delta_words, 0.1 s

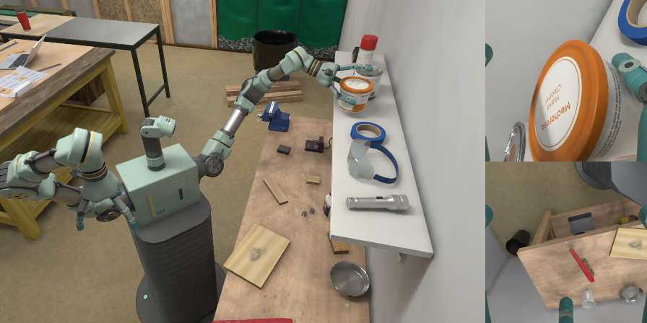R -362 704 592, 0 100 0, 84 0 54, 142, tips 0 -82 147, 71 41 147, -71 41 147. L 413 557 1057, 88 28 -38, -47 48 -74, 124, tips 0 58 152, 71 -41 147, -58 -38 150. Camera 1213, 0 65 76, 100 -1 0

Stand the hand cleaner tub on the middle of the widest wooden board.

R left 41 down 6 near 3 tipaway 1 cw 4 L left 34 up 3 away 5 cw 4 close 15t500478500m522517503
